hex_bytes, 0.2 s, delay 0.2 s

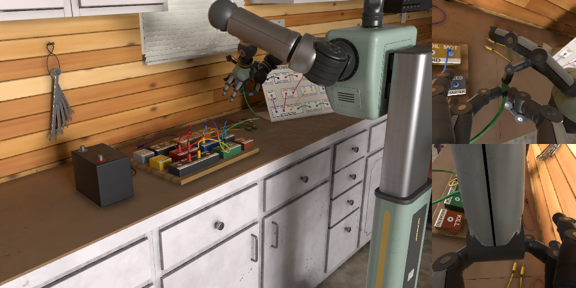R 95 421 1873, -73 59 -34, -66 -52 54, 6, tips 0 -13 127, 23 78 145, 0 10 130, -23 77 145. L 101 396 1856, -8 78 62, 74 -37 56, 5, tips 0 13 143, 23 -79 145, 0 -10 145, -23 -78 145. Base. Camera 658, -1 33 94, 100 2 0

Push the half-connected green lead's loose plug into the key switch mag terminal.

800800800800800800EB68007E780580080C7FA80081280880080C7FA800800800800800800FFF800800800800800800800800800800800800800800800
